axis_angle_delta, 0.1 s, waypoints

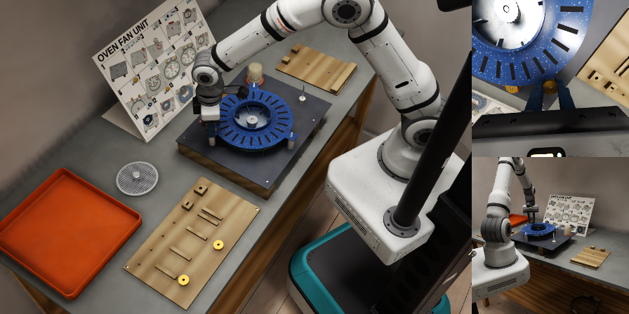R 411 409 127, 0 0 -100, -88 47 0, 23. Base. Camera -401 826 1170, 52 -32 -79, -52 -85 0

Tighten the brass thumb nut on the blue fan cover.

position: 0.0 0.0 0.1; rotation: 0.00 0.00 1.00 17.2; gripper: 3.0
base: 0.0 0.0 0.0
